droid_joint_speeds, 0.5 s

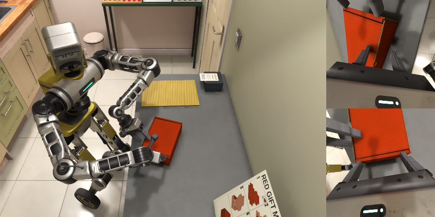R joints 73 37 -69 79 105 -79 -61, 510 -103 78, -7 58 -81, 99 14 1, 104. L joints 97 4 -107 110 57 -89 28, 422 -26 60, 61 9 -78, -78 -10 -62, 56. Torso joints 376. Base. Camera 824 -672 1053, -29 64 -71, 91 42 0

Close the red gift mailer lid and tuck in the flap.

[-0.02, 0.01, -0.01, 0.01, 0.00, 0.03, -0.01, 0.05, -0.02, -0.01, -0.02, 0.00, -0.03, 0.00, 0.02, 0.49, 0.057, 0.000, 0.000, 0.000]
